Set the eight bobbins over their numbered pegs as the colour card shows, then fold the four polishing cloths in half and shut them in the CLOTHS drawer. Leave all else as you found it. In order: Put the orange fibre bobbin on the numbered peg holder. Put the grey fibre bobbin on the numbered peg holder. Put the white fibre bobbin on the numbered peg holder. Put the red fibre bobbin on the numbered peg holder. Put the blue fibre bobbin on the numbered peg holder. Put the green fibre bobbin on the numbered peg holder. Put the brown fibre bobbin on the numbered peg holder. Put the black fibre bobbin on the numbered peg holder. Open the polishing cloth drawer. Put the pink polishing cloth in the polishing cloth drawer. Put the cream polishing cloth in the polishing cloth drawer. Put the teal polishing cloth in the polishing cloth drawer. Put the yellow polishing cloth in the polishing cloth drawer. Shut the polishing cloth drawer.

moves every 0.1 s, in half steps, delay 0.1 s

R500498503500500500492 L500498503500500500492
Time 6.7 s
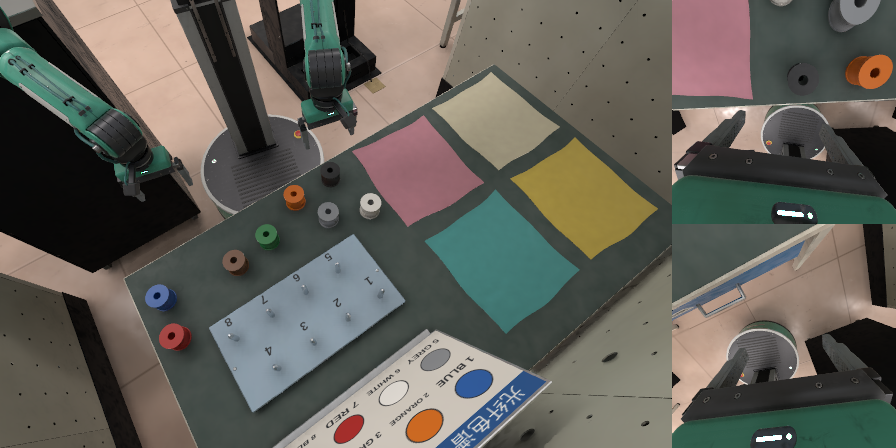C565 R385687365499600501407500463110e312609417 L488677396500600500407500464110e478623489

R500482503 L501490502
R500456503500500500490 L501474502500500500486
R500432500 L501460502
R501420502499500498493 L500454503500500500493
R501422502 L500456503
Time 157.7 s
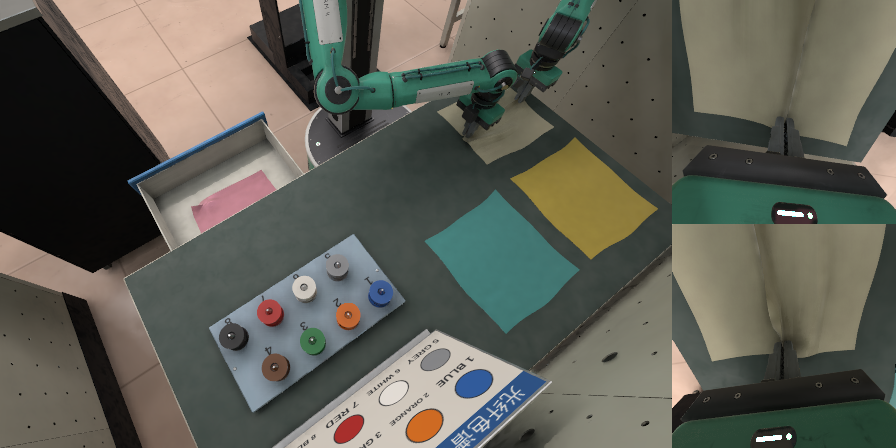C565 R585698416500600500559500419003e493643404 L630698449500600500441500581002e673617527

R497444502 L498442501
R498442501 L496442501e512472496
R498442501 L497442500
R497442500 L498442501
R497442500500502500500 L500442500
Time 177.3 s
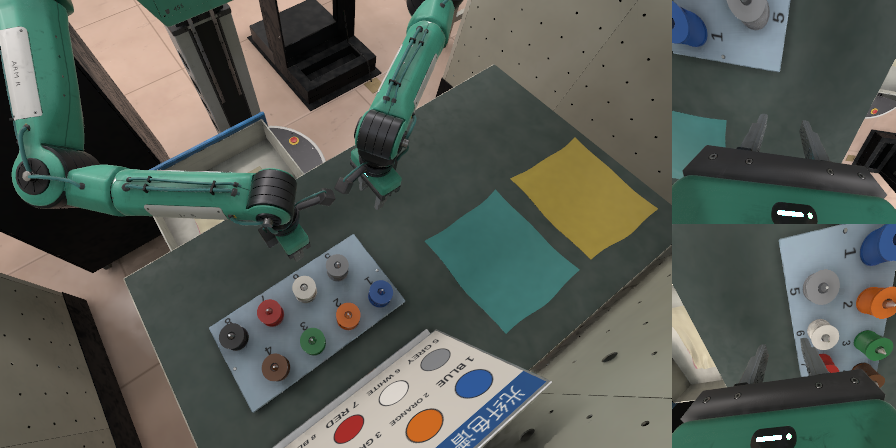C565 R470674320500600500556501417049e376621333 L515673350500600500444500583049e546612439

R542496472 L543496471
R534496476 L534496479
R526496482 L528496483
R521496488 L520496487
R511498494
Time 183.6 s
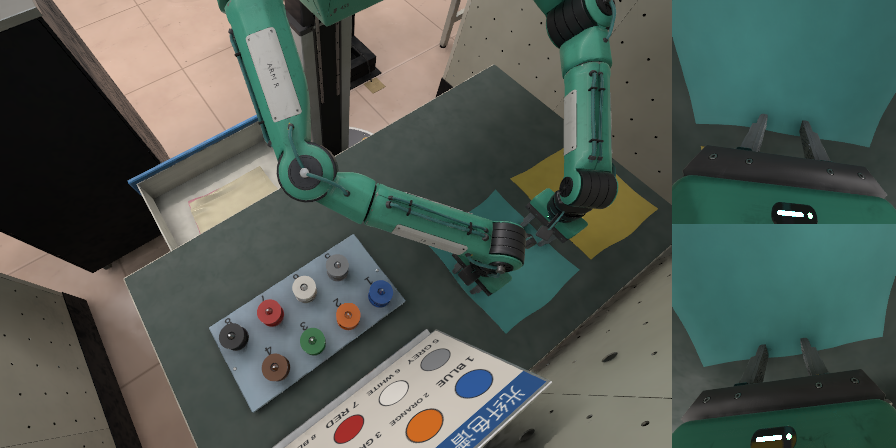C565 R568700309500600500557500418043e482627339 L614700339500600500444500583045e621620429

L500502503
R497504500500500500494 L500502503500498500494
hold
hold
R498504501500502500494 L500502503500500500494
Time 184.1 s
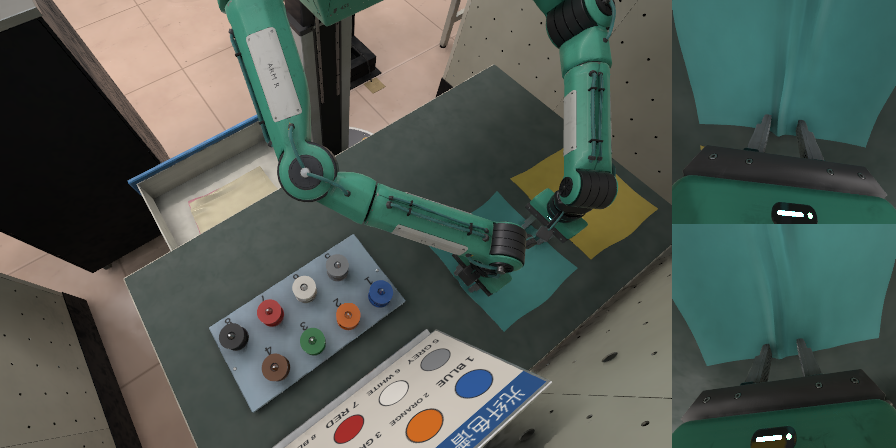C565 R568700309500600500557500418038e482627340 L614700339500600500443500582038e621620429

hold
hold
R498504501499500498494 L500502503500500500494
hold
hold
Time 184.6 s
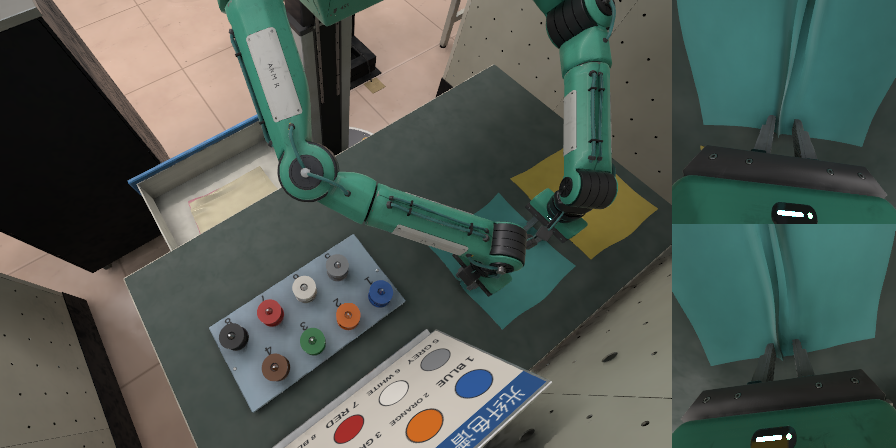C565 R568700309500600500556500417026e482627340 L614700339500600500443500583026e621620429

hold
R497504502500500500494 L500502503500500500494
hold
hold
hold
hold
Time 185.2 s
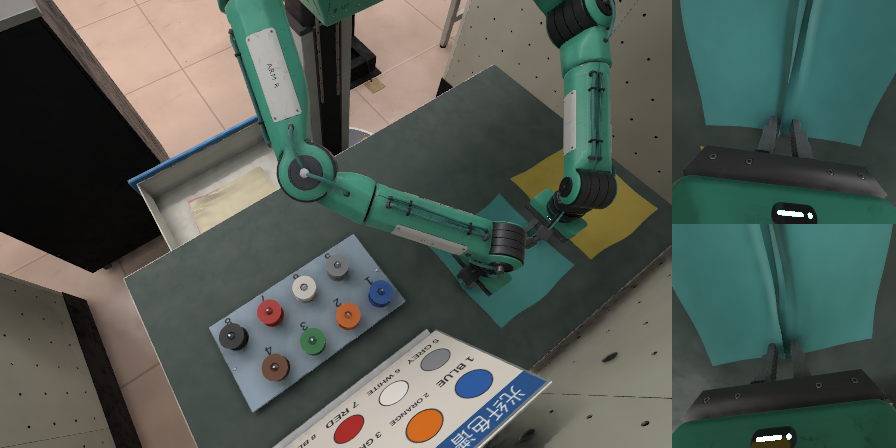C565 R568700309500600500556500417020e482627339 L614700339500600500444500583020e621620429

hold
R497504500500500500494 L500502503500500500494
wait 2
R497504502
R497504502500500500495 L500502503500500500495
hold
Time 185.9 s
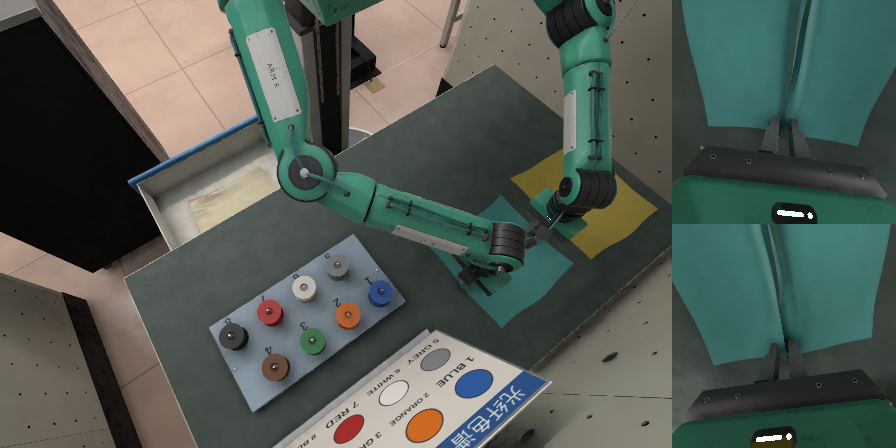C565 R568700309500600500556500417014e482627339 L614700339500600500444500583014e621620429

R497504500500500500497 L500502503500500500497
hold
R497504500500500500497 L500502503500500500497
hold
hold
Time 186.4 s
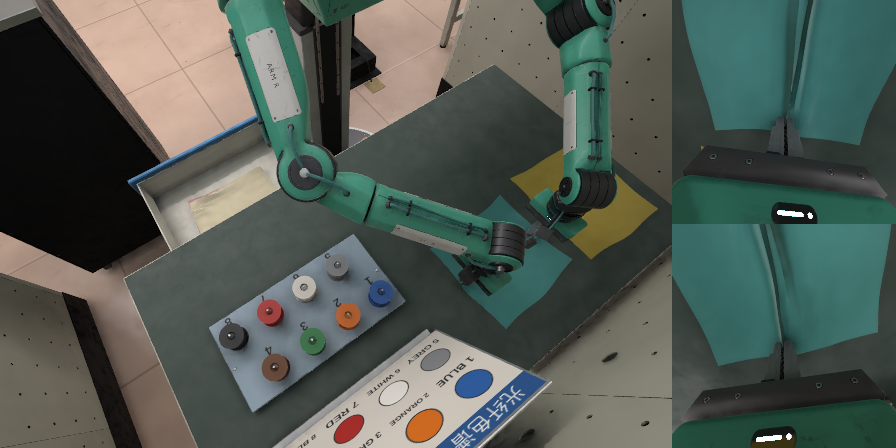C565 R568700309501600500557500418002e481627339 L614700339500600500444500583002e621620429

R497504502498502501504 L500502503500500500504
hold
R497504500500500500500
hold
hold
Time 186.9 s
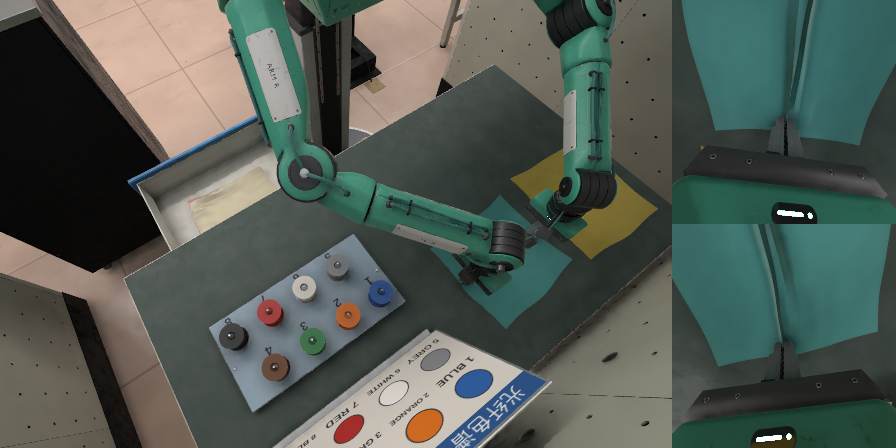C565 R568700309500600499556499417002e481627339 L614700339500600500444500583002e621620429

R497504502
hold
hold
R497496502
R496492501501500502512
R497490500
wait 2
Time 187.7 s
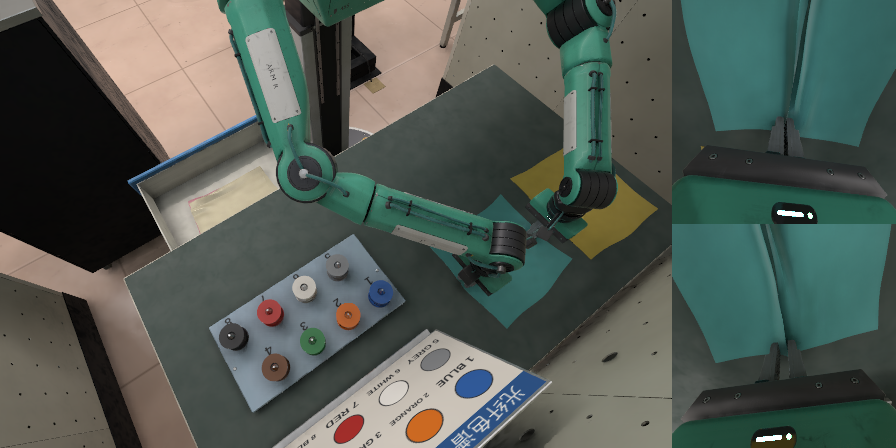C565 R568699309500600500556500417014e481627339 L614700339500600500444500583002e621620429

R498498501500500500510
R503498498
R507498492500500500508
R509498488
R507498489
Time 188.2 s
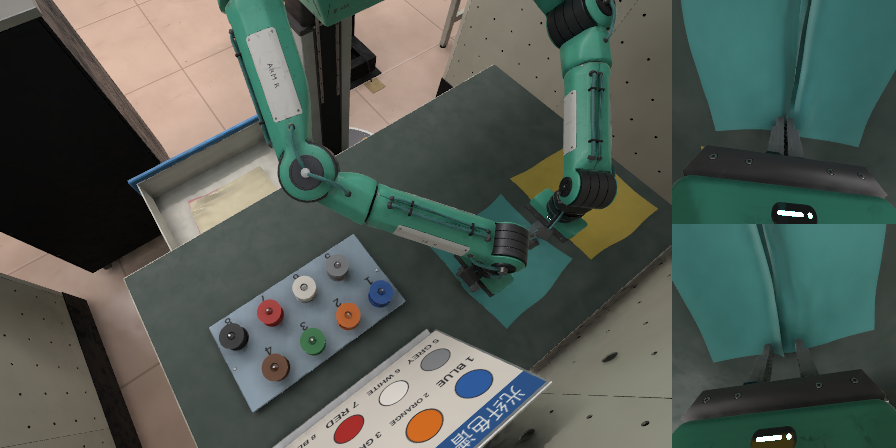C565 R568699308500600500556500417032e482626339 L614700339500600500444500583002e621620429

R504498495
R502500499
R500506500
R498510501
hold
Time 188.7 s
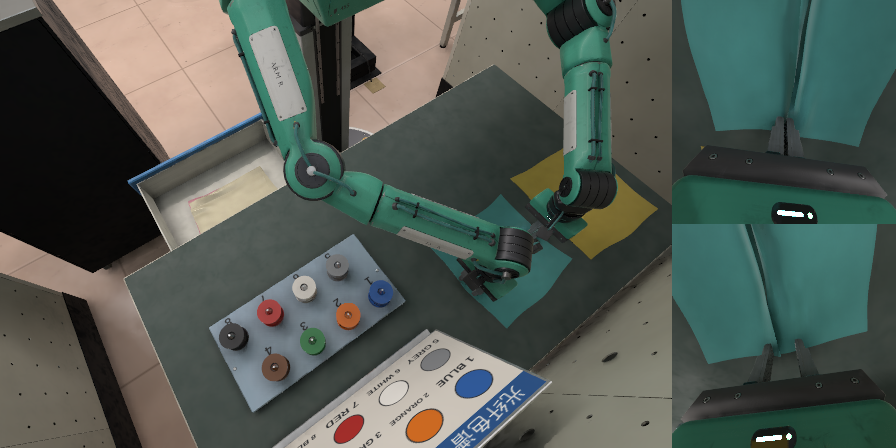C565 R569700307500600500556500417032e485626340 L614700339500600500444500583002e621620429

hold
R498504504500500500493
R496504505
R495504506499500498494
R495504506
